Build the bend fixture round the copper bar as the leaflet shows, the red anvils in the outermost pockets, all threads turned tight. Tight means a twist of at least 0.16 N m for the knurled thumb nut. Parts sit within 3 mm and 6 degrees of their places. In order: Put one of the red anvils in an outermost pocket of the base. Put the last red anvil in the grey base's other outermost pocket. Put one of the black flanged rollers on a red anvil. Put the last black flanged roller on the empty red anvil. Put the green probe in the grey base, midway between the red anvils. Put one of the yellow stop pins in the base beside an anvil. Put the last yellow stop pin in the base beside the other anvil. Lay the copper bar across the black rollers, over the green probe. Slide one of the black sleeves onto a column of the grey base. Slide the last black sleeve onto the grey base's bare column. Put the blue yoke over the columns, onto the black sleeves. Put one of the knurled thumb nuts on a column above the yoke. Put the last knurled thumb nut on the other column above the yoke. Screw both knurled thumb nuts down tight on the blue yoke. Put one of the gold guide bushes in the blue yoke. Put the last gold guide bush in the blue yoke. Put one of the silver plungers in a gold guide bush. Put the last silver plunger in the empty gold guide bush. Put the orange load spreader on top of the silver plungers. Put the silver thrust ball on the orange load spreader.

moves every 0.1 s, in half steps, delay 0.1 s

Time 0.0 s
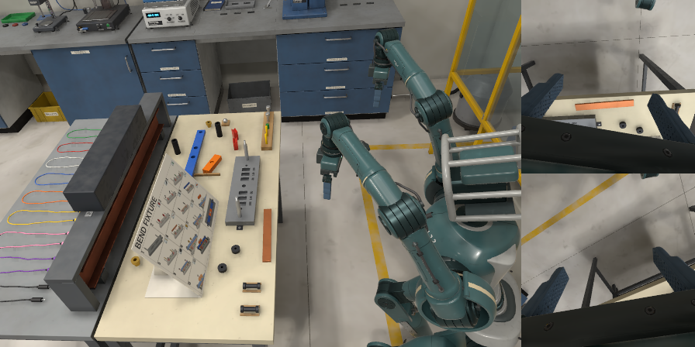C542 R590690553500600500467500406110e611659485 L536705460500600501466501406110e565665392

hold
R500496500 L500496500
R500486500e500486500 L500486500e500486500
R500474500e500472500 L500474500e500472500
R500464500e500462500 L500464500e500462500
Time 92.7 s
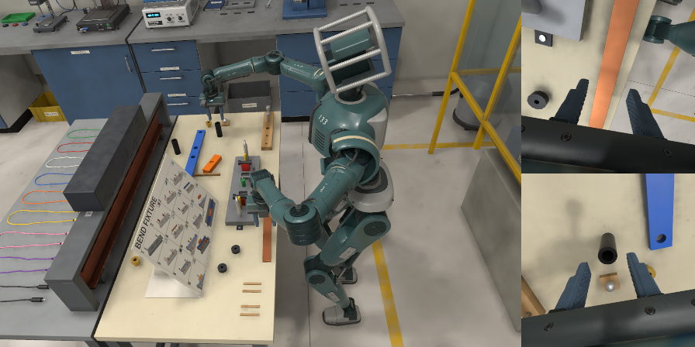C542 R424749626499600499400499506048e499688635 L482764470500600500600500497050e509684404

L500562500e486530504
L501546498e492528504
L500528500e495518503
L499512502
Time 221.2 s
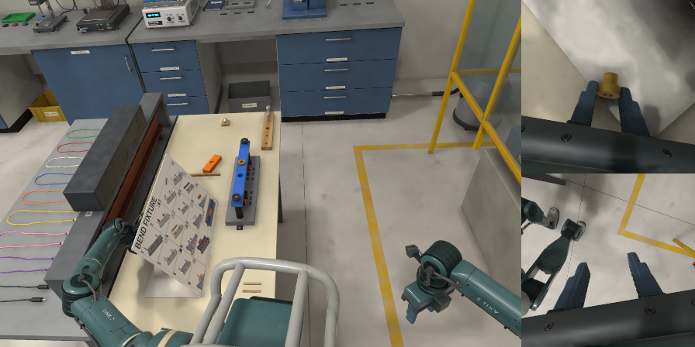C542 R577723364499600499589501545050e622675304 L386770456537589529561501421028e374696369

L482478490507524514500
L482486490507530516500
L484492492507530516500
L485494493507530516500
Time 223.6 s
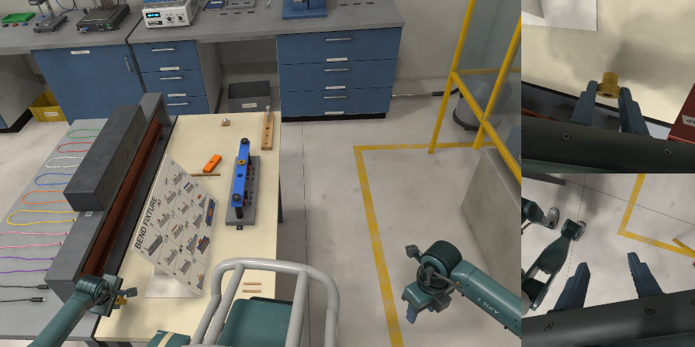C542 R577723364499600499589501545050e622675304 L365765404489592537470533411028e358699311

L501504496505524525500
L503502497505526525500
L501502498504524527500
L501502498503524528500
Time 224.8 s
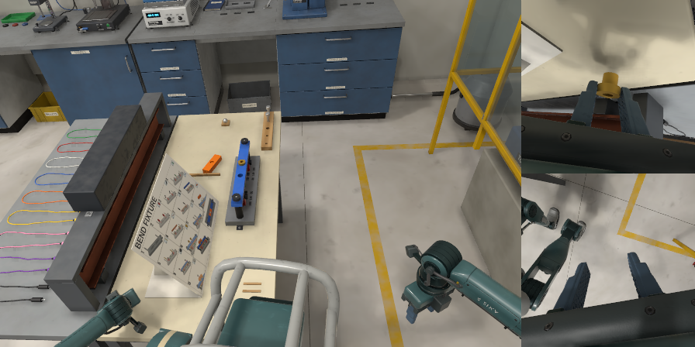C542 R577723364499600499589501545050e622675304 L367766403462575554419502441028e358695311

hold
L498500499500500500500
L500500500
hold
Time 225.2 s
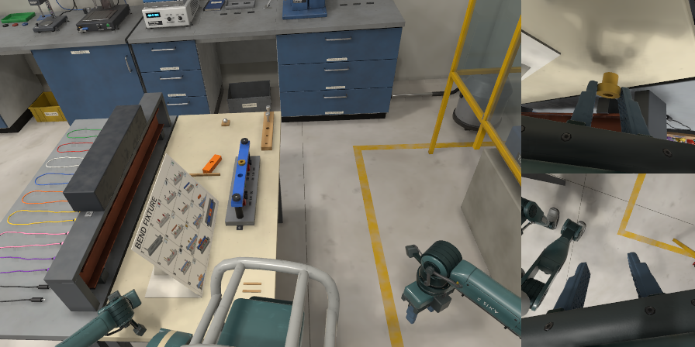C542 R577723364499600499589501545050e622675304 L367766403462574555418500443028e358695311

L500504500502500501500
L500510500503500503500e502510504
L501516498505500504500
L501516498505500504500
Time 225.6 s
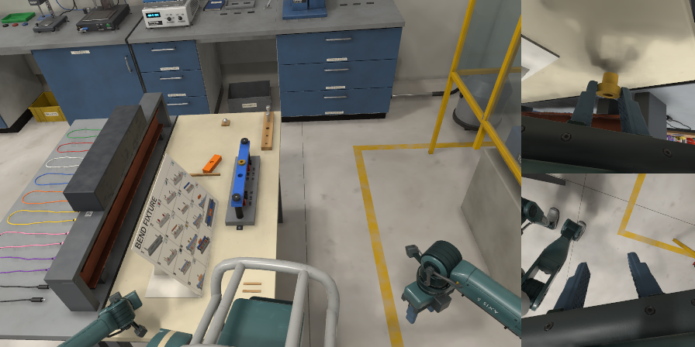C542 R577723364499600499589501545050e622675304 L367768403460573556418500442028e358696312

L500512500503500503500
L500508500502500501522
hold
hold
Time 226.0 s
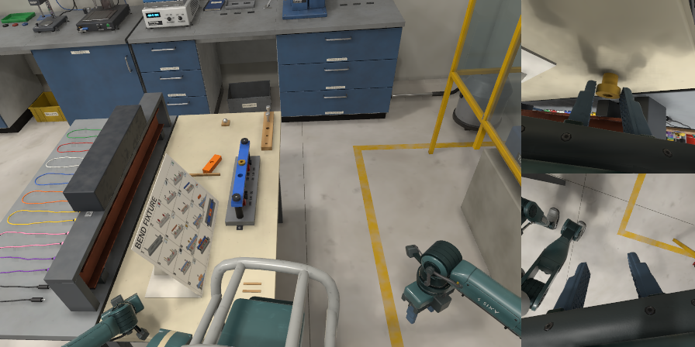C542 R577723364499600499589501545050e622675304 L367770403459571557418500442041e358697312

hold
L500500500498498499500
L500500500494498495500
L500500500488498490500
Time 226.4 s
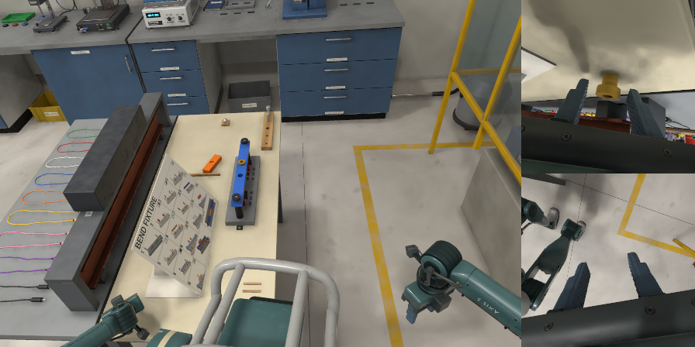C542 R577723364499600499589501545050e622675304 L367770403460573556419500442050e357696313

L500498500482496485500
L501498498477496481500
L501498498475496477500
L501496498475494477500
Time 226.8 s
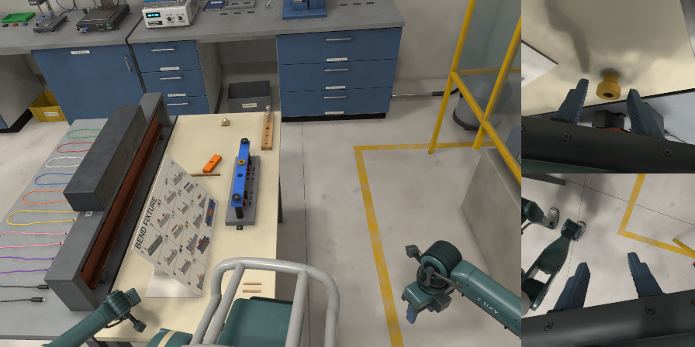C542 R577723364499600499589501545050e622675304 L367770403470586542421502439050e357695315

L501496498474494478500
L503496497474494478500
L503494497474494478500
L503494497474494478500
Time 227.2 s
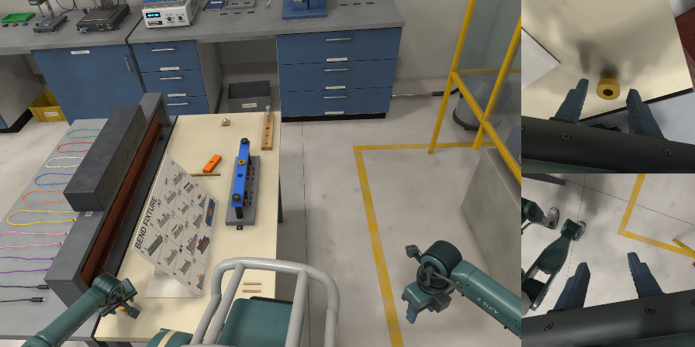C542 R577723364499600499589501545050e622675304 L367769402483596523424502435050e357695320

L504494498473494480500
L504494498474494481500
L501494498479494485500
L501494498485496490500
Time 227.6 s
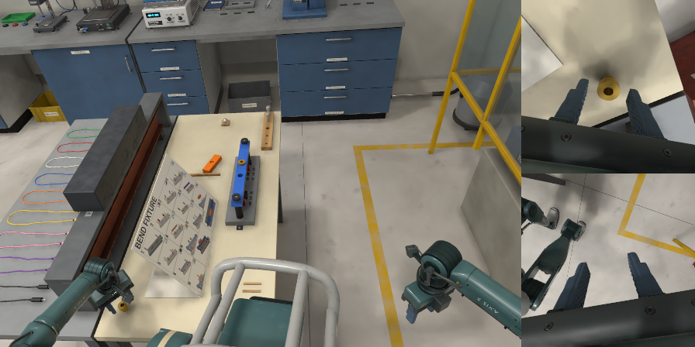C542 R577723364499600499589501545050e622675304 L368767402497600504427500432050e357694328

L501496498492498494500
hold
hold
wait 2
L496506502
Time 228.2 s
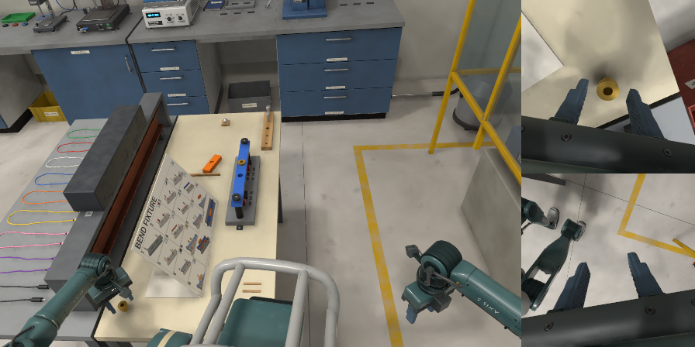C542 R577723364499600499589501545050e622675304 L368767402500600500428500431050e358694329

L495512503
L496516505
L497516503
L500510500
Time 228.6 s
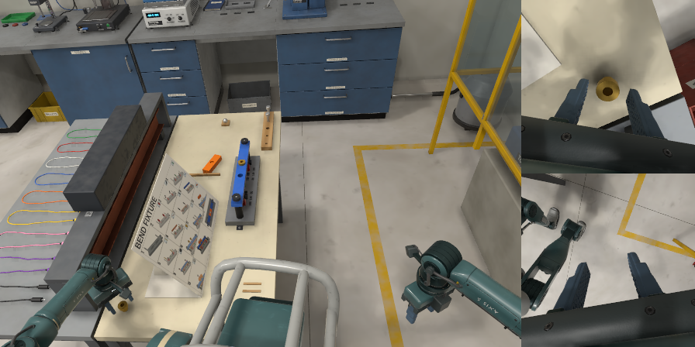C542 R577723364499600499589501545050e622675304 L367769402500600500428500431050e358694331

hold
L500500500
L500500500500500500460
L500500500500500500460
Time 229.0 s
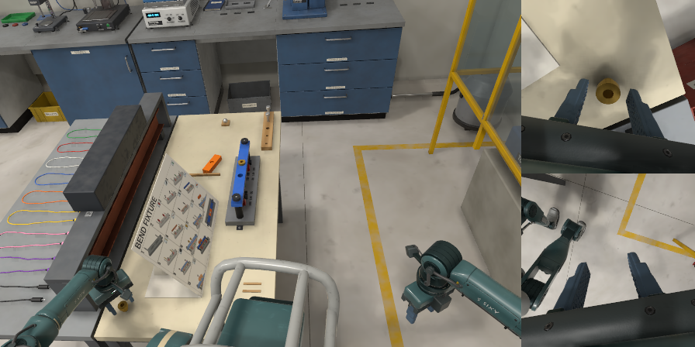C542 R577723364499600499589501545050e622675304 L367770402500600500428500431050e358694331

L500500500500500500460
L500500500500500500464
hold
hold
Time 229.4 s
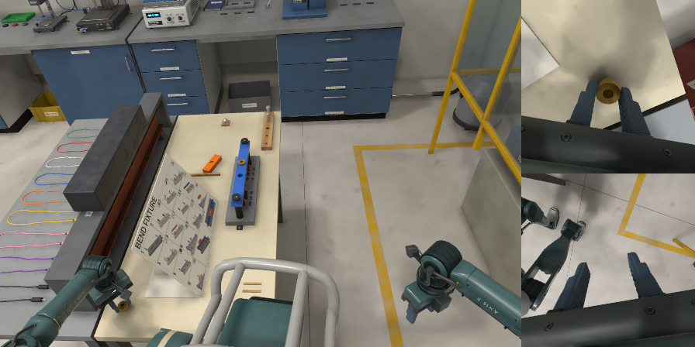C542 R577723364499600499589501545050e622675304 L367770402500600500428500431029e358694331

L500498500
L501484498
L505466491
L517444473500496500500e498506462
L532428456500492500500e497510448
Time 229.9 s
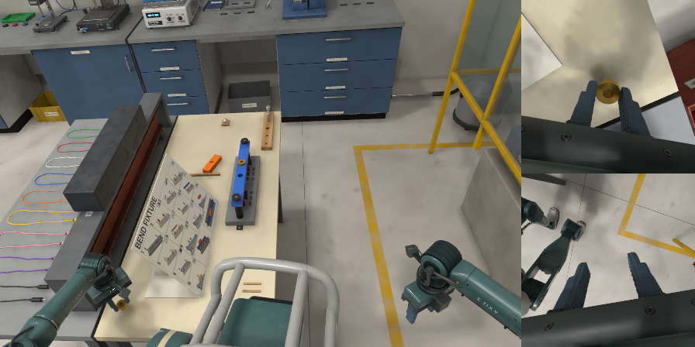C542 R577723364499600499589501545050e622675304 L369763400500600501428500430029e357695326

L540424442500492500500e499510445
L543424437498492499500
L544424435498490499500
L545426433497490500500
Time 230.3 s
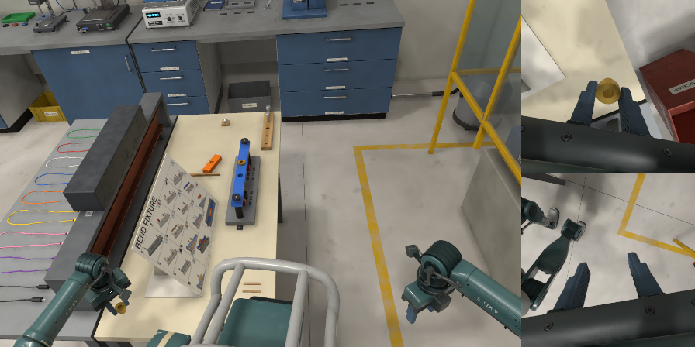C542 R577723364499600499589501545050e622675304 L378746387500600501433501425029e357697314

L547426435497492500500
L548426439498490499500
L562430450498488499500
L575438466498486499500
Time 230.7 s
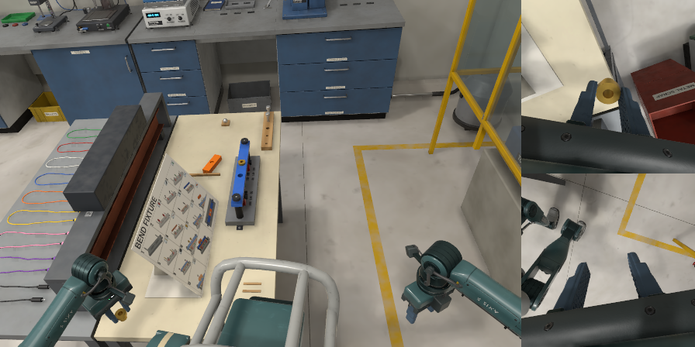C542 R577723364499600499589501545050e622675304 L389730374500600501440500420029e358697309

L589454491498484499500
L599470515500484500500
L603484529498484499500
L604492535498484499500
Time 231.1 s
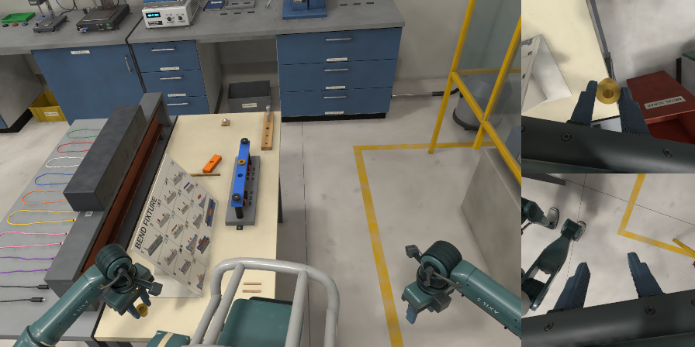C542 R577723364499600499589501545050e622675304 L410723375499600500450500414029e357693328

L605496533501484498500
L606496526501484498500
L608494517500484497500e552480622
L609494513500484497500e563476615
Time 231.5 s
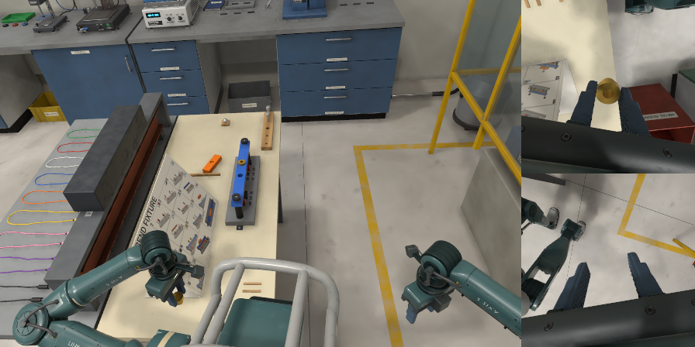C542 R577723364499600499589501545050e622675304 L433722381500600500461500408029e366689356

L609494510501484498500e574474608
L609496507500484500500e584472602
L605500505500484500500
L598504504501484498500
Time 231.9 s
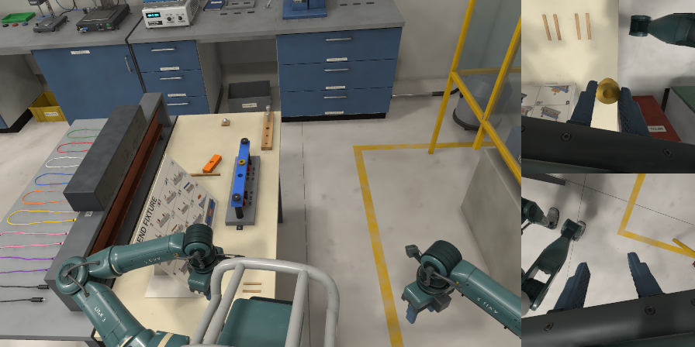C542 R577723364499600499589501545050e622675304 L457721382499600500472500404029e384683379

L571512502500488497500
L540516502500494497500
L517512501
hold
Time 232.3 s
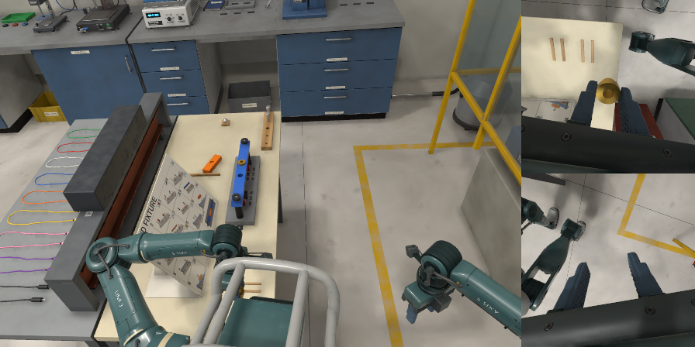C542 R577723364499600499589501545050e622675304 L467724383500600500477500403029e394683386

L500500500500498500500
hold
hold
hold
B501496500
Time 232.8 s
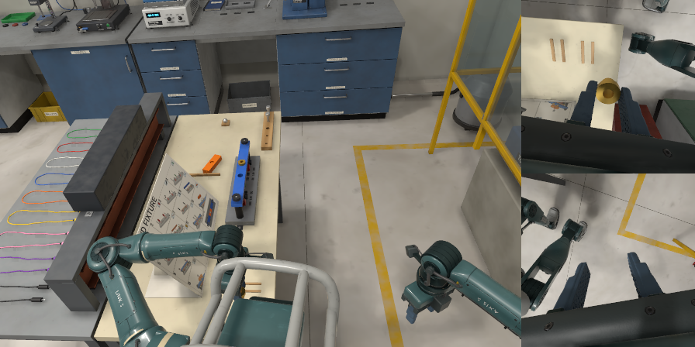C542 R577723364499600499589501545050e622675304 L468724383500600500478500402029e394683386

B504490499
B507483499
B509476499
B511471499
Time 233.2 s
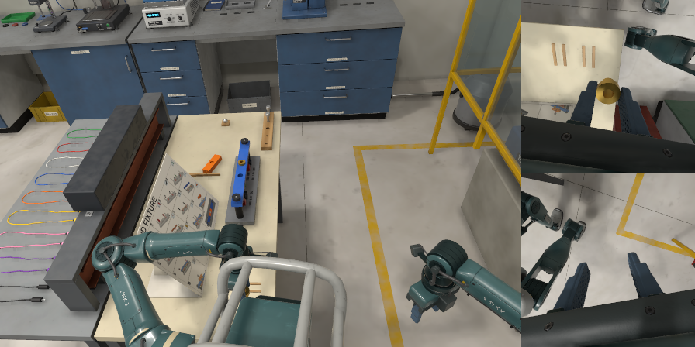C542 R582723365499600499589501545050e629675305 L473724384500600500478500402029e401683387

B512469498
B512468498
B512468498
B511470498
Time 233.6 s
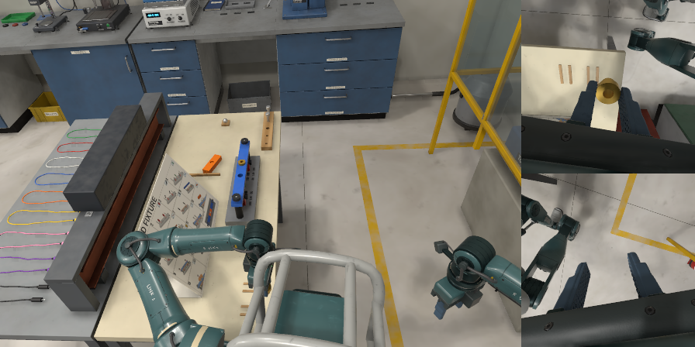C542 R598723366499600499589501545050e644675306 L488724386500600500478500403029e417683390

B510474498
B508480499
B505486500
B502493500
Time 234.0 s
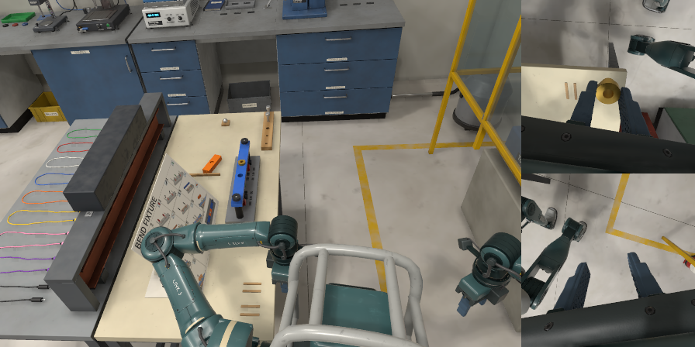C542 R610723368499600499590502544050e654675307 L500724387500600500477500403029e427683392

B501498500
B502499503
B505497506
B508494509
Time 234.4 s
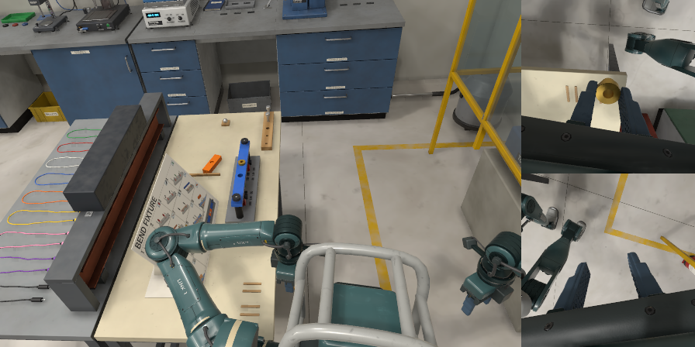C542 R610723369499600499589501545050e655675309 L501724388500600500478500403029e427683391

B510491512
B513489515
B515487518
B517486521
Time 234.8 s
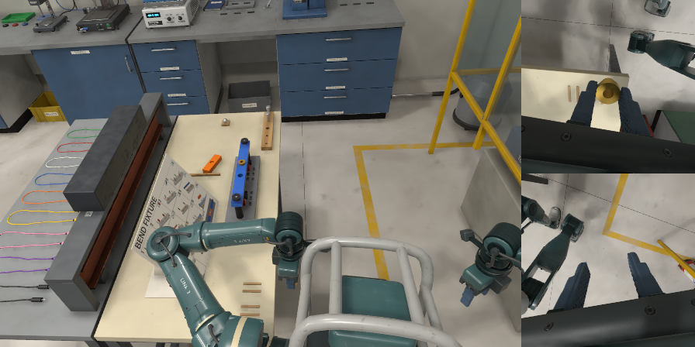C542 R613723376499600499588501548050e660675319 L503724391500600500482500402029e429683392

B519484524
B522482526
B525480529
B527479532
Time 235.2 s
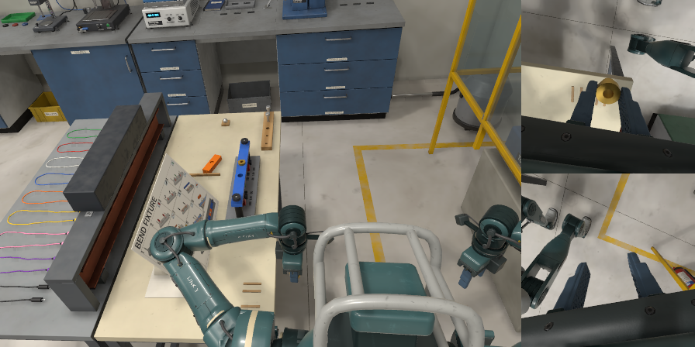C542 R616723390499600499584501555050e668675338 L505724396500600500489500401029e432683392

B528478534
B530476536
B533475539
B535473541
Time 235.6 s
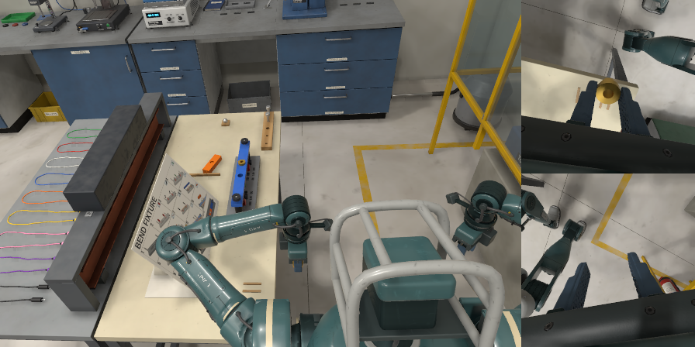C542 R618723410499600499577501563050e676675365 L508724405500600500500500400029e435683392

L499500502 B537471543
B538471545
B539470547
B541468549
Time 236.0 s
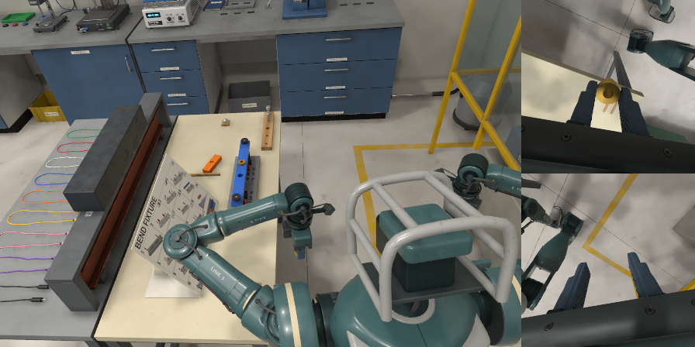C542 R618723436499600499568501573050e682675400 L509724416500600500513500401029e439683393

B542467550
B544466552
B545466553
B547465555
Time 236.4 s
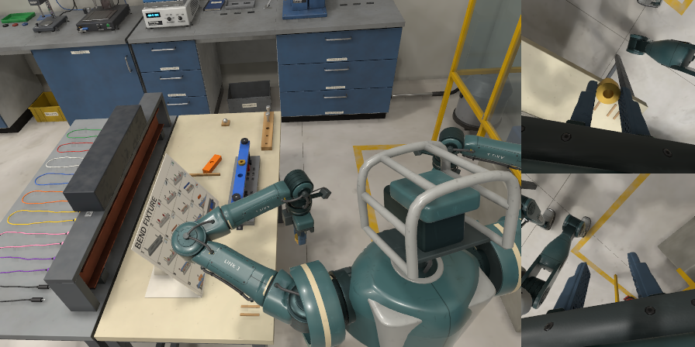C542 R614723465499600499556501583050e682675440 L510724428500600500529500404029e444683395

B547464555
B548464556
B548463557
B549463558
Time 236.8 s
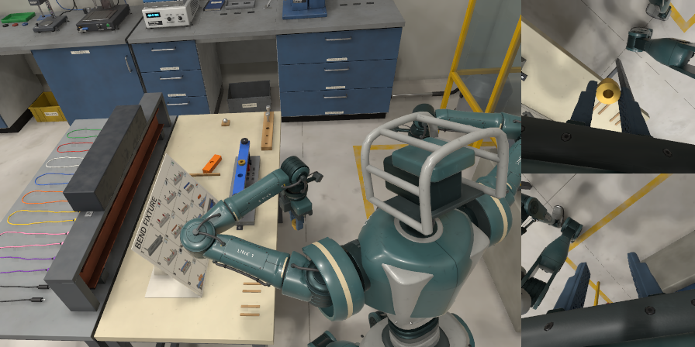C542 R604723497499600499541501591050e676675484 L508724442500600500545500411029e449683398

B549463558
B549463558
B549463558
B550462558
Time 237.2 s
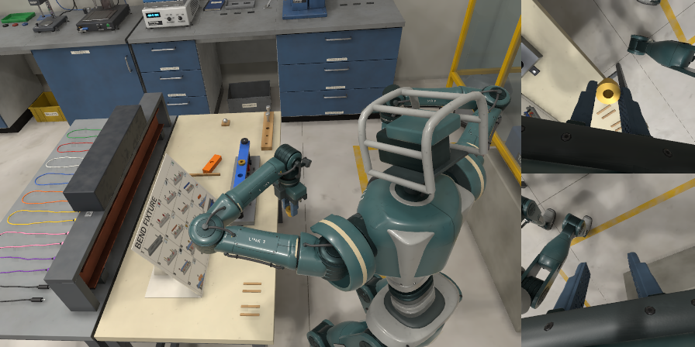C542 R588723526500600499524501597050e661675527 L503724455500600500560500420029e453683402

B549463557
B549463557
B548464557
B548464557
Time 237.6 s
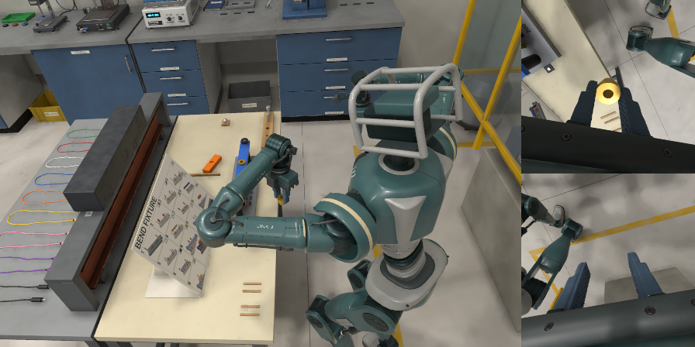C542 R567723553500600499506501600050e639675566 L496724468500600500573500432029e456683407

B547464555
B546464554
B545465554
B544467552
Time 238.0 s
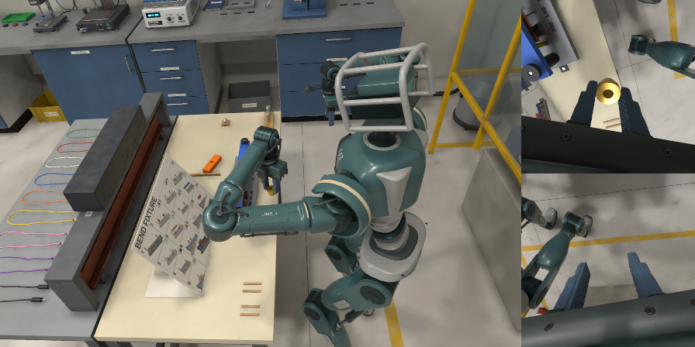C542 R543723575500600499489502599050e612675599 L488724479500600500584500445029e459683411

B543467551
B542468549
B540469548
B538471545
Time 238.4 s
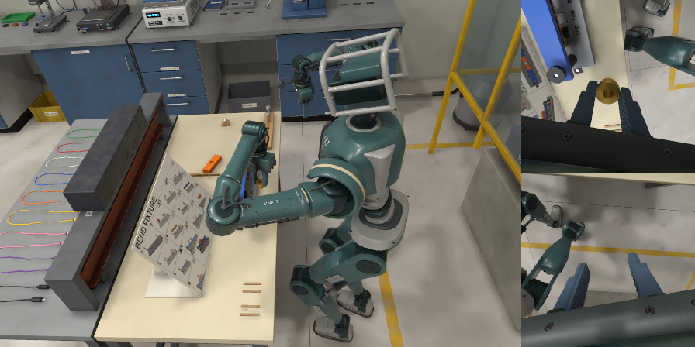C542 R518723591501600499474501596050e583675625 L478724487500600500591500459029e460683416

B537472543
B535472542
B533474540
B531475537
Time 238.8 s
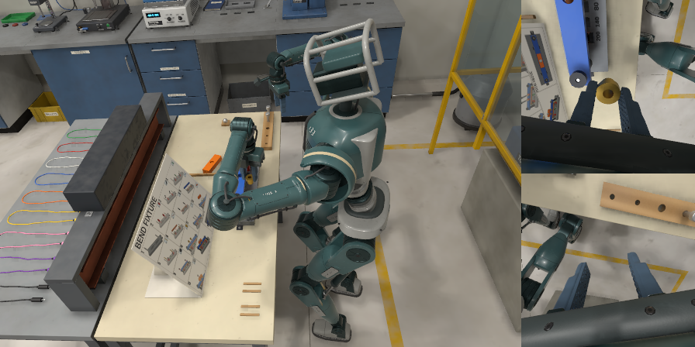C542 R495723601501600499461501592050e555675643 L469724493500600500596500472029e461683420

B529477534
B527479532
B525481530
B522482528
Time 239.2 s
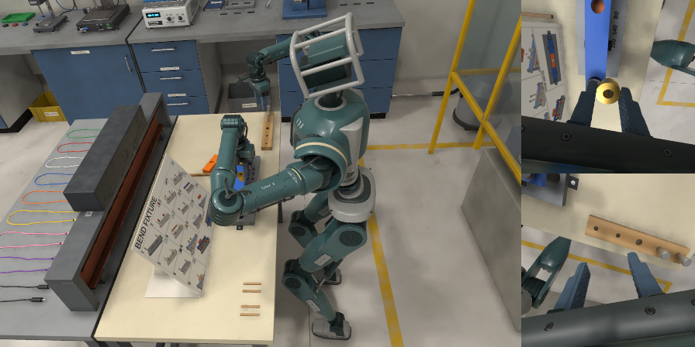C542 R476723607501600499452501588050e532675655 L461724497500600500598500482029e461683423

B520483524
B518485521
B516487519
B513490516
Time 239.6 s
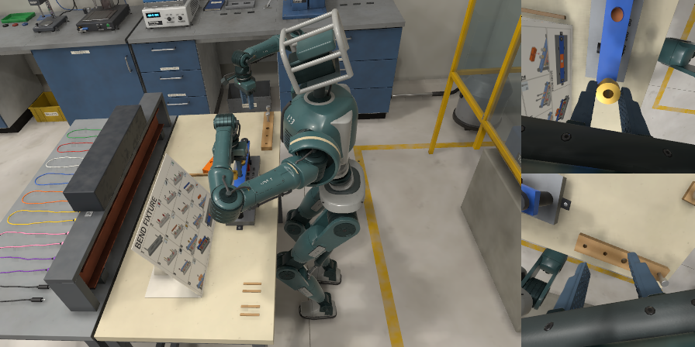C542 R463723610501600499445502584050e516675662 L456724499500600500599500489029e461683426

B510491513
B508493510
B506495507
hold
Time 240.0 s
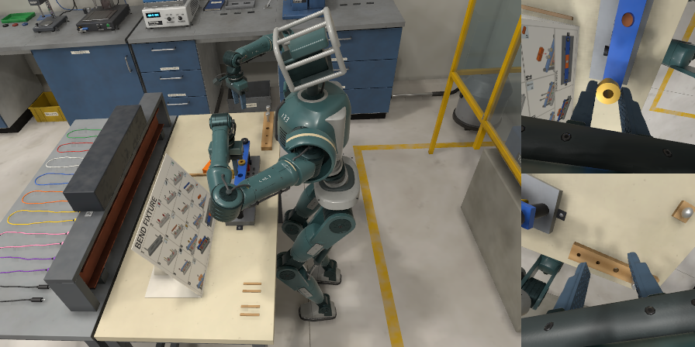C542 R456723611501600499442501582050e508675664 L453724500500600500600500493029e461683427

hold
hold
L504506511
L507514526
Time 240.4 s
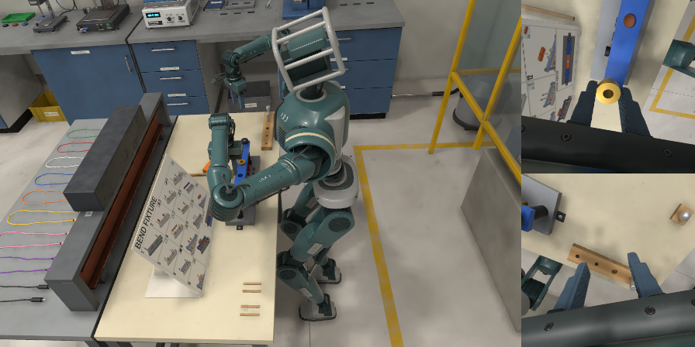C542 R456723611501600499442501582050e508675664 L453724500500600500600500493029e460683427

L513526550
L519536565
L519544571502498501500
L519546568
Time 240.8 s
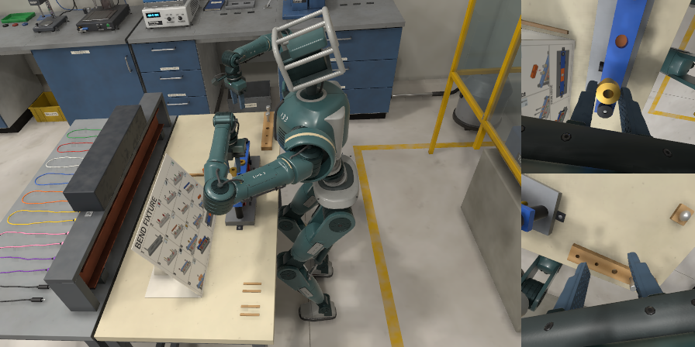C542 R456723611501600499442501582050e508675664 L456731512500600500600500493029e452685439

L513538547
L505528525
L502516510
hold
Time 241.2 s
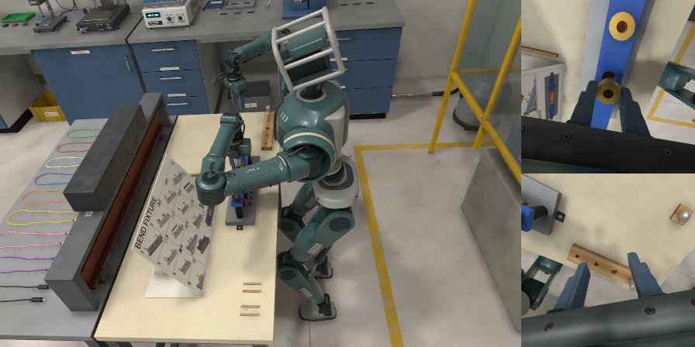C542 R455723611501600499442501582050e508675664 L459738521500600501600500494029e448688446

hold
hold
L500504500
L498510499497502500500
L500514500
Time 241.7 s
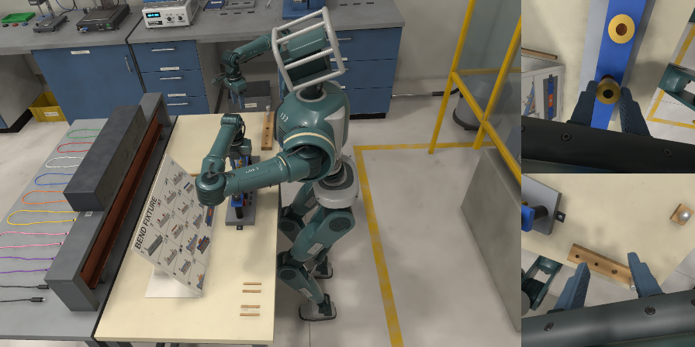C542 R455723611501600499442501582050e508675664 L459739521500600500600500494029e448688447

L500516500500500500500
L500514500
L500510500
L500506500
